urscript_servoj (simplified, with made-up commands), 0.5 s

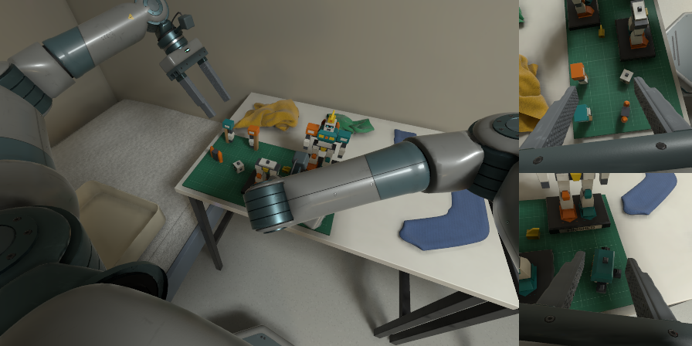R joints 89 -9 -107 119 -131 113 138, 500 97 90, 73 -14 -67, -19 -98 0, 58. L joints 78 73 -66 89 -62 87 -64, 577 441 204, 8 -56 -82, -99 -14 0, 79. Torso joints 613. Camera 123 43 576, 57 33 -75, 50 -87 0
right: servoj([1.5561, -0.1591, -1.8686, 2.0760, -2.2787, 1.9724, 2.4039])
right: rq_move(139)
left: servoj([1.3626, 1.2681, -1.1510, 1.5561, -1.0898, 1.5245, -1.1145])
left: rq_move(97)
set_torso([0.613])

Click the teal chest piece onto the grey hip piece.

right: servoj([1.5872, -0.1603, -1.9515, 2.0479, -2.2943, 1.8774, 2.4312])
left: servoj([1.3707, 1.2663, -1.1483, 1.5533, -1.0885, 1.5336, -1.1097])
set_torso([0.608])
